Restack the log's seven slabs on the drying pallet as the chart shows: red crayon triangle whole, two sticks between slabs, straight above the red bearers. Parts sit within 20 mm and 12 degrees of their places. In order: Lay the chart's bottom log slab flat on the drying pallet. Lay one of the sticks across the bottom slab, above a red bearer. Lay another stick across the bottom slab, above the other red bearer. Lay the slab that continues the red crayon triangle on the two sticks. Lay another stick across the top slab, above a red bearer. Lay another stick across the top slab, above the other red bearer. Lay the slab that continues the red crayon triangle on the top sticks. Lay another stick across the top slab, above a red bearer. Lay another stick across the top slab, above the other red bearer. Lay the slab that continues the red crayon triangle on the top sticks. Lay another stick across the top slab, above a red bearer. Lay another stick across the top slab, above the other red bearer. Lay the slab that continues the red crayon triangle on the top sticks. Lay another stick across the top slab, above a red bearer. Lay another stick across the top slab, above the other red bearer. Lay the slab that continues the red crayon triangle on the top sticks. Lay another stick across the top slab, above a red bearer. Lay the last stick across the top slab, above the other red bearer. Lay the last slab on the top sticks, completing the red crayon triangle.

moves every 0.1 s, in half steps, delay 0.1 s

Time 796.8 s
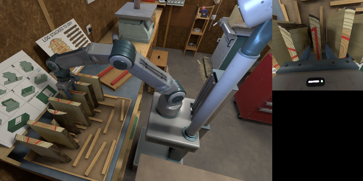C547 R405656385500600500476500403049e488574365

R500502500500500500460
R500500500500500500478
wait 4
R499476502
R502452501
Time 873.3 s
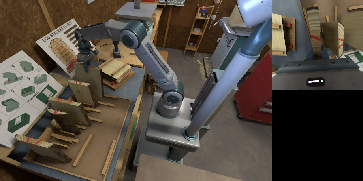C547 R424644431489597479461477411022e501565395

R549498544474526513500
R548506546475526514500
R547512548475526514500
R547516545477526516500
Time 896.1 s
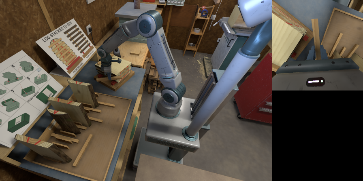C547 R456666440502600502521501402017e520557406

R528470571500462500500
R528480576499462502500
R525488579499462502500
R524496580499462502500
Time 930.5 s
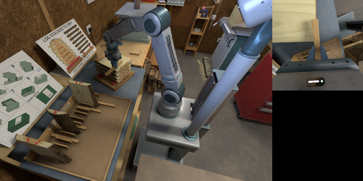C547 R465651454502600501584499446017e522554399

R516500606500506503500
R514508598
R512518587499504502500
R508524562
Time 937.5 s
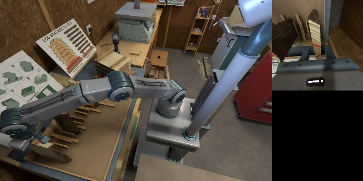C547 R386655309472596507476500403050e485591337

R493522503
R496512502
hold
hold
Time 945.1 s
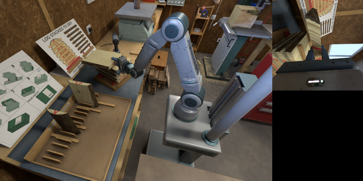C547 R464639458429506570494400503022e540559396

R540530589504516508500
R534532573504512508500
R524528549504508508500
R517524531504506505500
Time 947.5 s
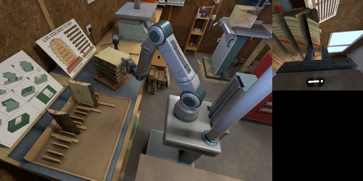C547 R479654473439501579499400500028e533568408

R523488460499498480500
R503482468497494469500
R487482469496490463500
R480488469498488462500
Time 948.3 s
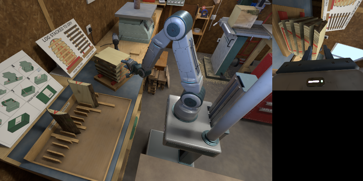C547 R478650457435529570457410498040e548553390

R486514454501478467500
R488520455501478467500
R487522456500476468500
R488526455500476468500
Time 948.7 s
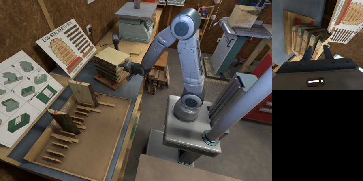C547 R475653448434545560437423488040e552551386

R489528456502476470500
R492530455502476470500
R491532457502474470500
R491534457500474468500
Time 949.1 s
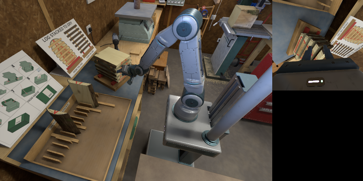C547 R473659438436559549425439475040e551551384

R493534458500474468500
R495534458501474471500
R497534459501472471500
R499536460501472471500
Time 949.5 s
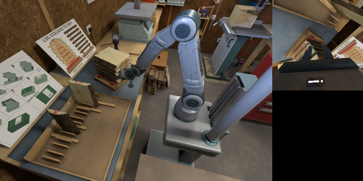C547 R472667429442573537419457459040e548552382

R500536458500472473500
R501534460500472473500
R503534461500472473500
R503534461500472473500
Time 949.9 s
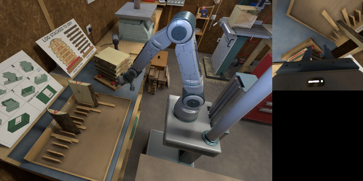C547 R472674420452584526423474442040e544553381

R502534462500470473500
R505534462498470474500
R506534463497470473500
R506534463497470473500
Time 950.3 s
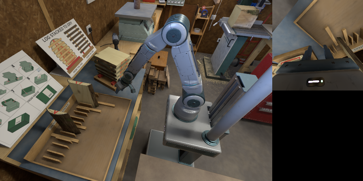C547 R472682412465592517433488426040e539556382

R507534466497470476500
R509532467497470476500
R510532468496470475500
R511532466494468477500
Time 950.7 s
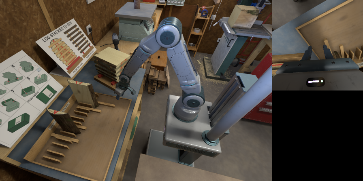C547 R474689405480598509450497413040e533560384

R510530468494468477500
R511528471493470478500
R510524475494476481500
R507518483496482485500
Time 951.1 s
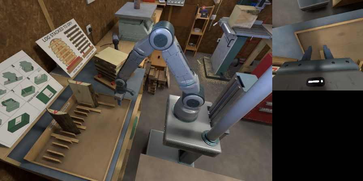C547 R476695398495600501471500404040e527565387

R502508490
hold
R503500500500500500500
R502500501
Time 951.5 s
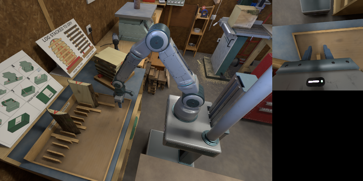C547 R477697396500600500476500403040e525566387

B501500500
B510500500
B525500500
B539500500
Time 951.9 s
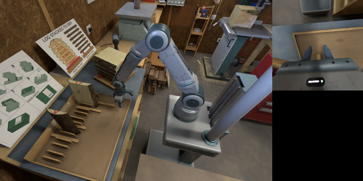C547 R475697397500600500476500403040e521566388

B547500499
B545500499
B535500500
B519500500
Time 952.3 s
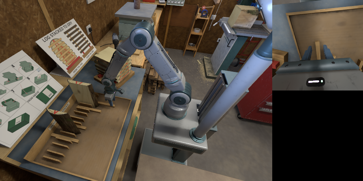C547 R456697402500600500476500403040e504566393

hold
hold
hold
hold
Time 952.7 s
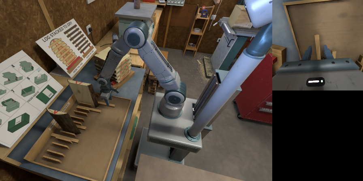C547 R454697402500600500476500403040e502566393

hold
hold
R500510500
R499522502
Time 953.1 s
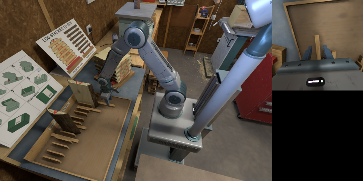C547 R454697402500600500476500403040e502566393

R499528502
R500526500
R500526500
R498524499
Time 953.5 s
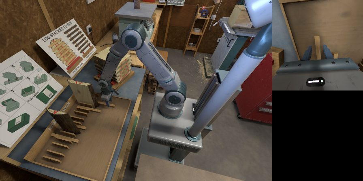C547 R454703402500600500476500403040e498570394

R500522500
R500516500
R500512500
R500508500
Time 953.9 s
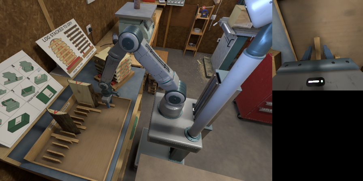C547 R453707402500600500476500403040e495572394

hold
hold
R500500500500500500460
hold
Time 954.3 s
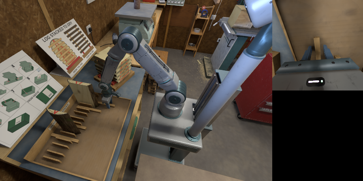C547 R453708402500600500476500403040e495572395

hold
hold
hold
hold
R500472500
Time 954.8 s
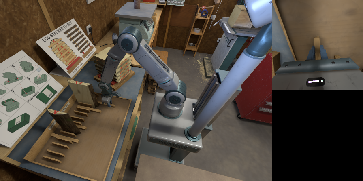C547 R453708402500600500476500403017e495572395

R499442502
R501422506499504502500
R504416512499508502500
R504414537499518504500
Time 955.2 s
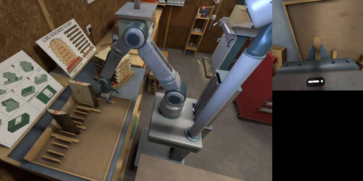C547 R454693404499600500474500404017e505564393

R499414560498528506500
R480420574498536506500
R462426576500536507500
R448430574501536506500
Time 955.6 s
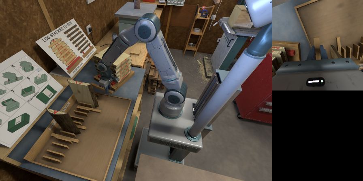C547 R450676418494600500452497412017e514558395

R444430573502536504500
R440432572502536504500
R438436571502536504500
R441436571502538501500
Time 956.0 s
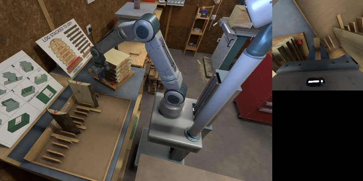C547 R438661433492600503430496429017e512560397

R443438570502538501500
R451444570503538502500
R459450569502538501500
R469458566500540500500
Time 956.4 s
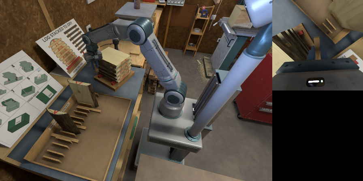C547 R427649448493600506413496451017e504566401

R476466566500540500500
R482474563500538500500
R491480562498538499500
R498486559498538499500
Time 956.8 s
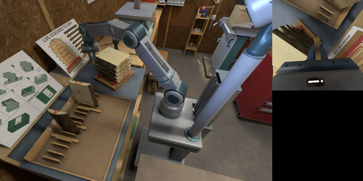C547 R424642462495600507402497478017e498575407

R500490559498538499500
R505492555498540499500
R509494553497540500500
R512498552497540500500
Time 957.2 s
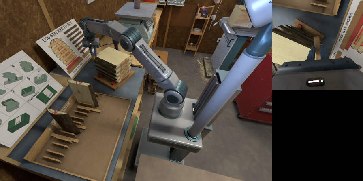C547 R424641474498600506400497508017e494582415

R514500549496538499500
R514504546496538499500
R515506545496538499500
R516512540496538499500
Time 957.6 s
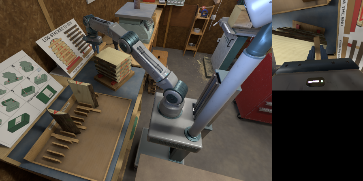C547 R428641484499600503407498536017e493591423

R515518538496538499500
R510520527497530498500
R507518517498522499500
R503510507
